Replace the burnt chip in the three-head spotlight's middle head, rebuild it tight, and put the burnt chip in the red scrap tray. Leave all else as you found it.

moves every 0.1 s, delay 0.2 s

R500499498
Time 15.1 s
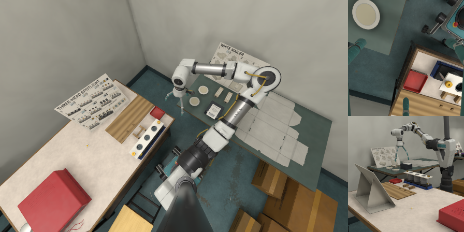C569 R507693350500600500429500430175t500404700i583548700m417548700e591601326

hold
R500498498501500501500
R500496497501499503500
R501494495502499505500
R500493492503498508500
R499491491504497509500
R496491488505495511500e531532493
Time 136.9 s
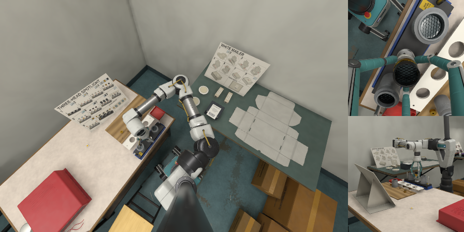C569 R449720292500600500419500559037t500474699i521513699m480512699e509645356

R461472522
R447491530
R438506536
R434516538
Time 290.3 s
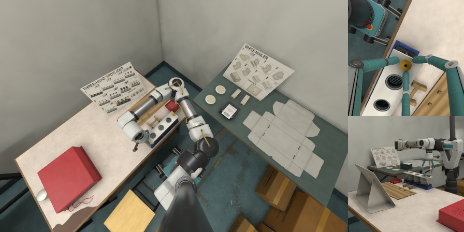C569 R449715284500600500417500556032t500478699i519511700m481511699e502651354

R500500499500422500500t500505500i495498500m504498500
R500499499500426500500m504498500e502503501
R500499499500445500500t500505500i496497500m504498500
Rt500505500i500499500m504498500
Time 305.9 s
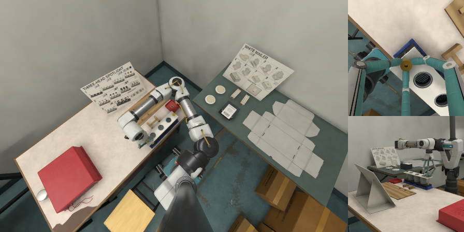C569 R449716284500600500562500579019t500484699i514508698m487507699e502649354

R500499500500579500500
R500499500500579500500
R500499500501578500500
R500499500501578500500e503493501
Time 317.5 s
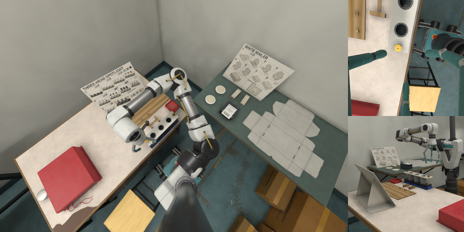C569 R453685278500600500545500411090t500449699i544526699m456526700e502627350

hold
hold
hold
hold
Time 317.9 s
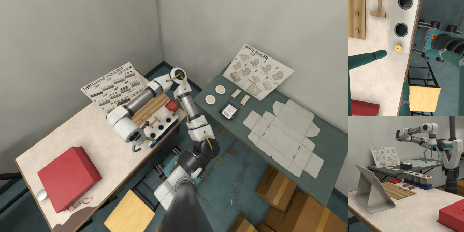C569 R453685278500600500545500411090t500449699i544526699m456526700e502627350

hold
hold
hold
hold
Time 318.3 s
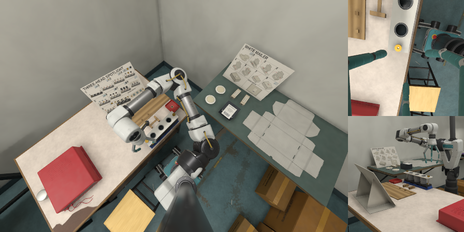C569 R453685278500600500545500411090t500449699i544526699m456526700e502627350

done
